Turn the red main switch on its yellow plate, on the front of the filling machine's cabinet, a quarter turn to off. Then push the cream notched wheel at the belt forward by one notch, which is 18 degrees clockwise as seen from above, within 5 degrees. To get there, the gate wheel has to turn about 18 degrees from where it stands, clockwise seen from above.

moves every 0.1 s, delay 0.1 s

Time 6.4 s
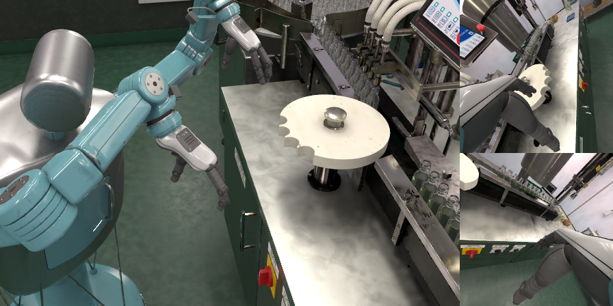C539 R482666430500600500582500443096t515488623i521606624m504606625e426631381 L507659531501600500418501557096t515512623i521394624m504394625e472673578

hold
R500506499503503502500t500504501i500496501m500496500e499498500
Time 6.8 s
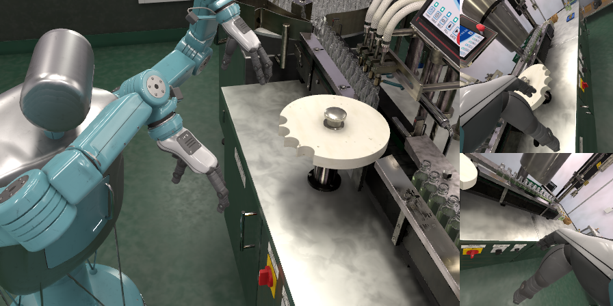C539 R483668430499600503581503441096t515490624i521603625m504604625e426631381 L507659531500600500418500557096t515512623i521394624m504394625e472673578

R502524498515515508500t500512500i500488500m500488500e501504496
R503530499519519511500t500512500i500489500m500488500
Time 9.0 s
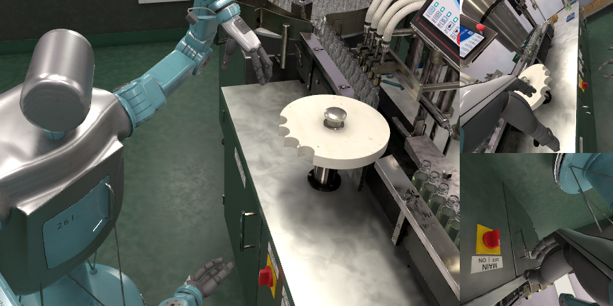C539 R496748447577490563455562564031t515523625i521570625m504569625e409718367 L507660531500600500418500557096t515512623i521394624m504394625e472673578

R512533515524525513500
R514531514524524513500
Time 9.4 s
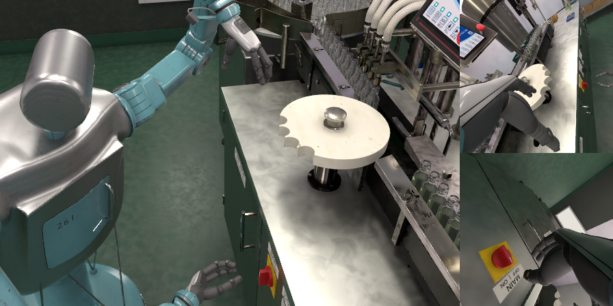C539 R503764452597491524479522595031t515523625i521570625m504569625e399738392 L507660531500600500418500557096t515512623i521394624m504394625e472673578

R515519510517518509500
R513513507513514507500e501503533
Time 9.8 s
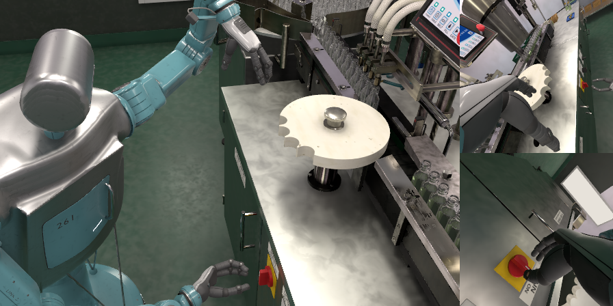C539 R508771455600499502498501600031t515523625i521570625m504569625e399741407 L507660531500600500418500557096t515512623i521394624m504394625e472673578

Re501500503
R501500500500500500500
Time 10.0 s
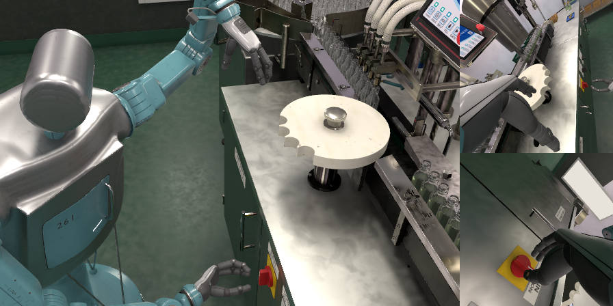C539 R509771455600499500500500600031t515523625i521570625m504569625e399741408 L507660531500600500418500557096t515512623i521394624m504394625e472673578

hold
R500499500
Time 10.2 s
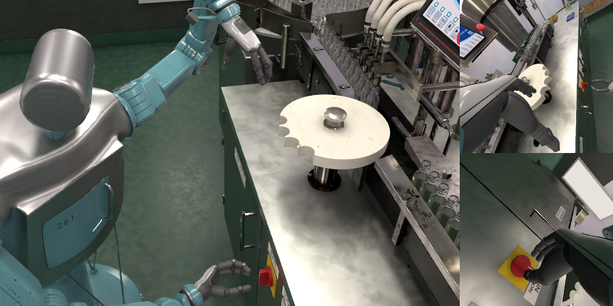C539 R509771455600500500500500600031t515523625i521570625m504569625e399741408 L507660531500600500418500557096t515512623i521394624m504394625e472673578

hold
hold
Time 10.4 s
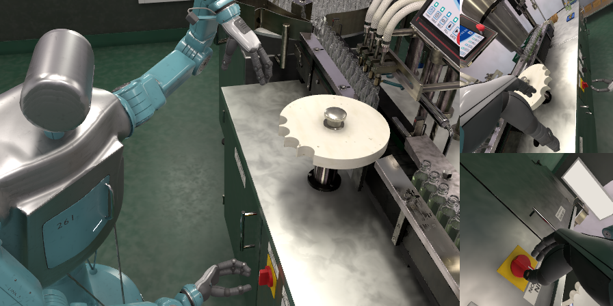C539 R509771455600499501499500600031t515523625i521570625m504569625e399741408 L507660531500600500418500557096t515512623i521394624m504394625e472673578

R503500501t500504500i500498500m500497500
R507500502t500506500i500496500m500495500
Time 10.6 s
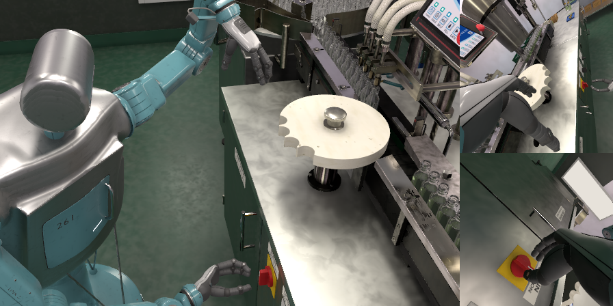C539 R509771455600500501499500600031t515523625i521570625m504569625e399741408 L507660531500600500418500557096t515512623i521394624m504394625e472673578

R511500503t500506500i500496500m500495500
R514500504t500506500i500495500m500495500e518491504
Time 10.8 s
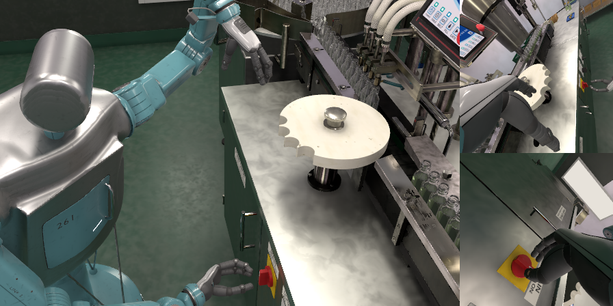C539 R511771455600500501499500600024t515527625i521567625m504566625e401740409 L507660531500600500418500557096t515512623i521394624m504394625e472673578

R516500504t500505500i500495500m500495500e521489503
R515501504500500501500t500505500i500495500m500495500e521488505
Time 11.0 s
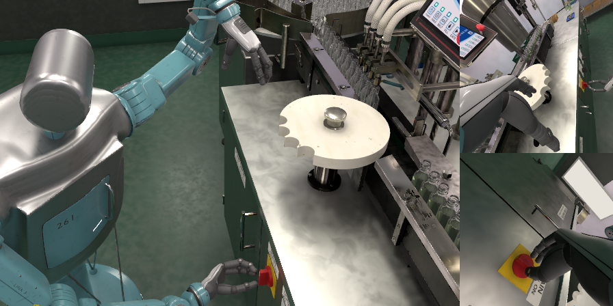C539 R514771456600499501499500600018t515530625i521565625m504563625e404738410 L507660531500600500418500557096t515512623i521394624m504394625e472673578

R512501503t500505500i500495500m500495500
R508500502t500505500i500495500m500495500
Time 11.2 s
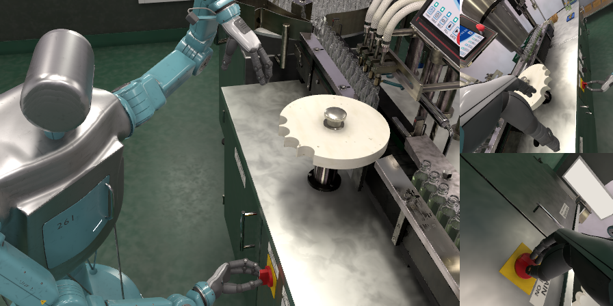C539 R518771457600500501499500600012t515533625i521561625m504560625e410735411 L507660531500600500418500557096t515512623i521394624m504394625e472673578

Rt500500499i500495500m500495500
R502500501i500495500m500500499
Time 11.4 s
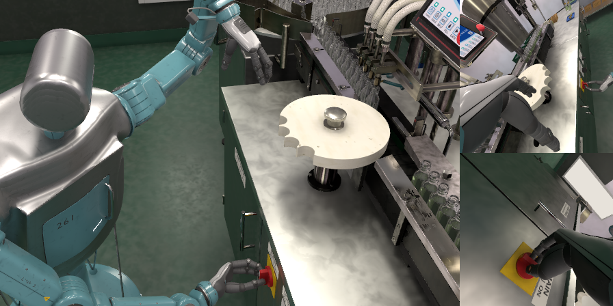C539 R518771457600500501499500600010t515534625i521559625m504558626e411734412 L507660531500600500418500557096t515512623i521394624m504394625e472673578

Rt501510497i500496498m500497498
Rt503526491i499488495m500493497
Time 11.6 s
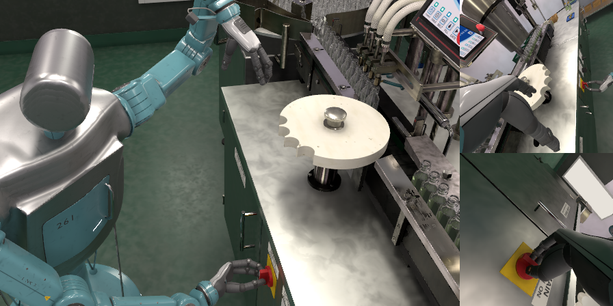C539 R519771457600500501499500600010t515532624i521557626m504557625e411734412 L507660531500600500418500557096t515512623i521394624m504394625e472673578

Rt505538483i499480490m500489495
Rt505540479i498477488m501487494
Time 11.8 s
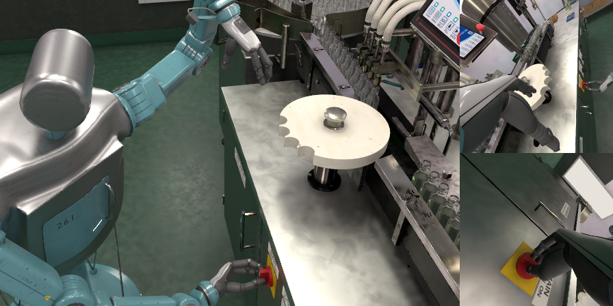C539 R519771457600500501499500600007t515535624i521557625m504557625e412734412 L507660531500600500418500557096t515512623i521394624m504394625e472673578

R500499501499500500500
R500499501495500499500
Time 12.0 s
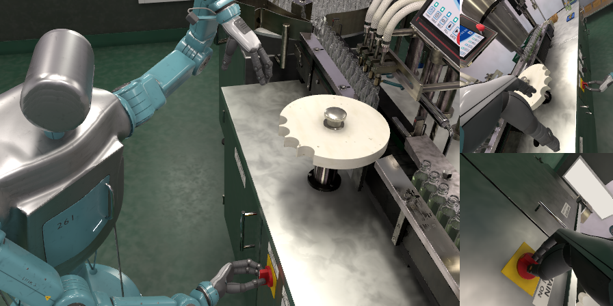C539 R519771457600500501499500600006t514536624i519556625m504557625e412734412 L507660531500600500418500557096t515512623i521394624m504394625e472673578

R501501500489500498500e501500492
R501502500482500496500
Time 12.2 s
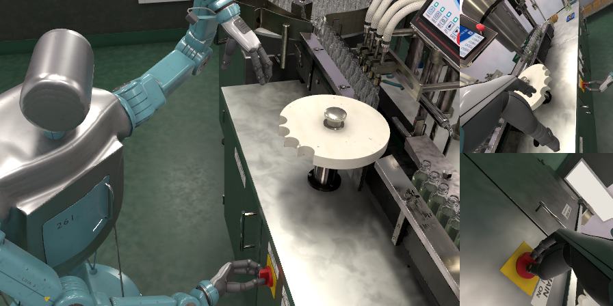C539 R519771457600499501499505600006t516535624i522556625m505556625e411734412 L507660531500600500418500557096t515512623i521394624m504394625e472673578

R501502500476500495500e501499486
R500503500470500495500
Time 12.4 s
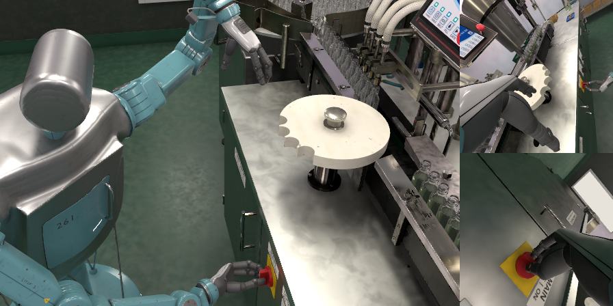C539 R519771457600496501499519598005t518535624i522557625m505555624e411734409 L507660531500600500418500557096t515512623i521394624m504394625e472673578

R501504499466500494500
R501504498465501494500t499539479i498476488m500493496
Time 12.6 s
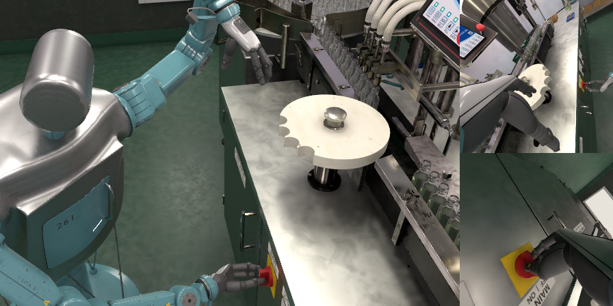C539 R519771458600493503500540592004t521535624i522557625m505552623e412734406 L507660531500600500418500557096t515512623i521394624m504394625e472673578

R501505497464501494500t496539480m500496498
R501505496464501494500i499474487
